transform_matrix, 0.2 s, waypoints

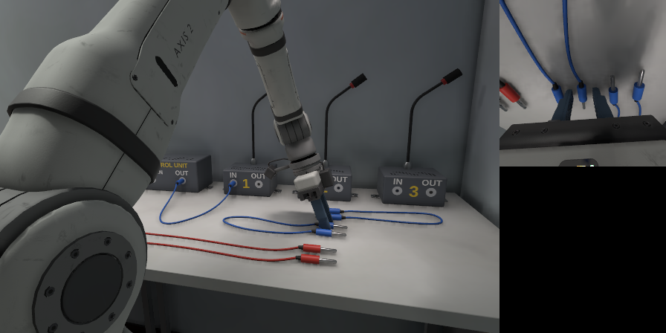R 519 -297 16, -12 -33 -94, 95 -32 -1, 32. Camera -120 -154 288, 98 4 -22, 3 -100 -3
matrix: 0.299 0.946 -0.122 0.519 0.889 -0.323 -0.325 -0.297 -0.348 -0.012 -0.938 0.016; gripper: 0.032

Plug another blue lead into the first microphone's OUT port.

matrix: 0.299 0.947 -0.121 0.519 0.889 -0.322 -0.326 -0.297 -0.348 -0.010 -0.938 0.013; gripper: 0.000
